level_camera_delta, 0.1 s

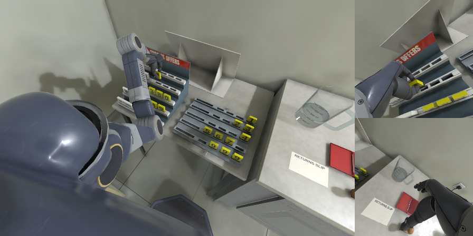R 543 351 157, 0 100 0, 53 0 85, 96, tips 15 -12 123, 21 106 124, 4 106 125, -13 107 122, -28 104 102. L -99 495 605, 2 100 2, -45 3 -89, 0, tips 15 -36 124, 16 -56 125, 6 -45 63, -10 -42 56, -22 -41 51. Base. Head 32 56. Camera 1470, 0 83 56, 100 0 0

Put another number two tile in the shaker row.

R500500500 L497510501500500500501t501490497i501510496m500500500r500500500l500500501 B500500500 E499500
